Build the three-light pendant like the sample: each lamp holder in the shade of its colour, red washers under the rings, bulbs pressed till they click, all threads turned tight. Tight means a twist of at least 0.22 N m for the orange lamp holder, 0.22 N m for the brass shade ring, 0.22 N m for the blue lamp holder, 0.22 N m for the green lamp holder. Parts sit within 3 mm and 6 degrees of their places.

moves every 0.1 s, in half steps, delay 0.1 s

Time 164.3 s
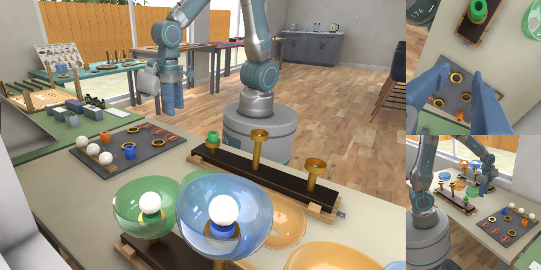C526 R469579451501600500464500407048e533460495

R410524530500462503500
R412526532500462503500
R410528530500462503500
R410528530500462503500
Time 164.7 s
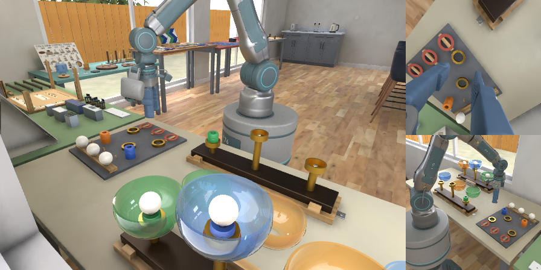C526 R450585457501600500492500400048e519465493

R410528530501462501500
R406530532501464501500
R403532532500464503500
R402532533500464503500
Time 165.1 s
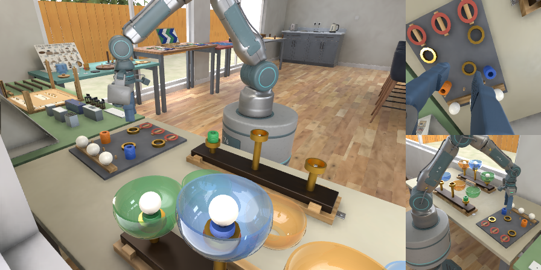C526 R429591463501600500521500402048e503474492

R402534533500468503500
R409534529500472503500
R427532524501478501500
R452528515501488501500
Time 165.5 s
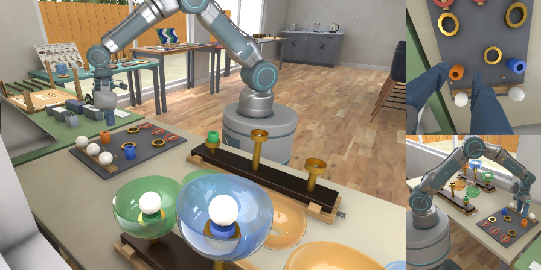C526 R408599470501600500544499410048e488487493

R480524506500496503500
R499516499
R504508498
R504504498500500500500
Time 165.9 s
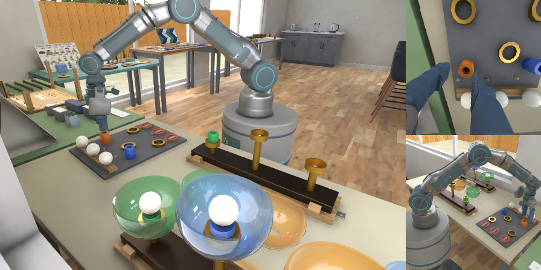C526 R401605472500600500549500413048e482493493

hold
R501498499
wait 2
R503498500
hold
